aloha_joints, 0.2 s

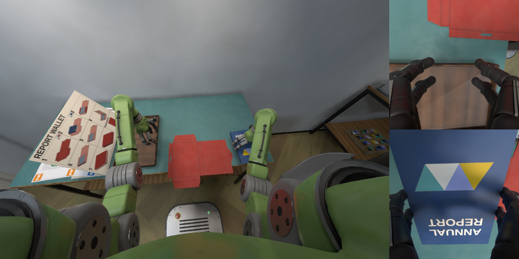R joints 23 -14 54 71 58 -145 -59, 446 -353 52, 0 0 -100, -7 100 0, 126, tips 18 -80 143, 18 79 143, -18 79 143, -18 -80 143. L joints 8 0 62 48 84 -157 67, 520 198 105, -9 -26 -96, -100 -1 9, 66, tips 18 41 147, 18 -41 147, -18 -41 147, -18 40 146. Torso joints 687. Base. Head -5 55. Camera 106 -8 743, 57 -5 -82, -9 -100 0
[0.144, -0.006, 1.085, 0.841, 1.468, -2.748, 1.174, 0.52, 0.018, 0.041, 0.147, 0.018, -0.041, 0.147, -0.018, -0.041, 0.147, -0.018, 0.040, 0.146, 0.402, -0.236, 0.950, 1.234, 1.011, -2.536, -1.036, 1.00, 0.018, -0.080, 0.143, 0.018, 0.079, 0.143, -0.018, 0.079, 0.143, -0.018, -0.080, 0.143, 0.687, 0.000, 0.000, 0.000, -0.088, 0.959]

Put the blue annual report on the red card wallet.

[0.145, -0.009, 1.086, 0.842, 1.468, -2.748, 1.174, 0.53, 0.018, 0.041, 0.147, 0.018, -0.041, 0.147, -0.018, -0.041, 0.147, -0.018, 0.041, 0.146, 0.366, -0.295, 1.052, 1.220, 1.065, -2.603, -0.946, 1.00, 0.018, -0.059, 0.149, 0.018, 0.046, 0.151, -0.018, 0.044, 0.151, -0.018, -0.042, 0.151, 0.687, 0.000, 0.000, 0.000, -0.090, 0.959]
